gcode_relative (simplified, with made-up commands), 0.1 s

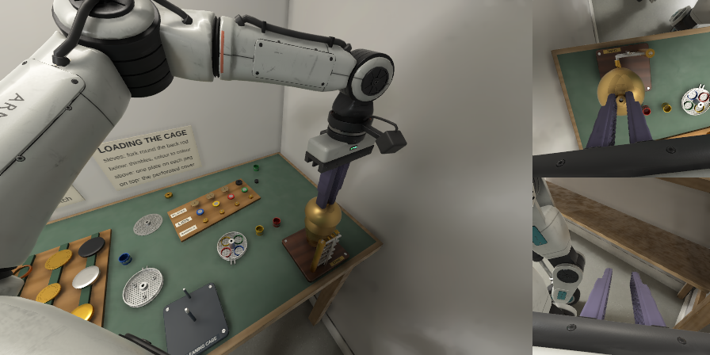R 243 -161 702, 13 88 -46, 99 -14 0, 30. L 484 11 1041, 0 0 -100, -77 64 0, 15. Base. Camera 149 31 1361, 72 28 -64, 36 -93 0

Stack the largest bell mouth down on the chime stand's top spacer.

T2 G91 G1 X0.4 Y0.1 Z-4.9 A0.0 B0.0 C0.0 S0.0
